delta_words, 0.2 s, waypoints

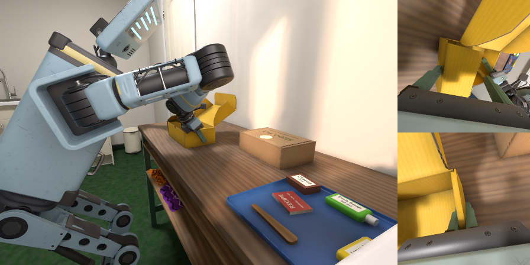R 11 269 861, 49 84 25, 45 0 -89, 9. L -84 184 1050, 28 79 -55, 35 -62 -70, 100. Base. Camera 297, -1 26 96, 100 3 0

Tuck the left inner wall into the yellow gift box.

R right 3 down 7 tipright 1 close 2 L right 1 down 5 away 2 tipnear 4 tipright 2 close 25 B500500500
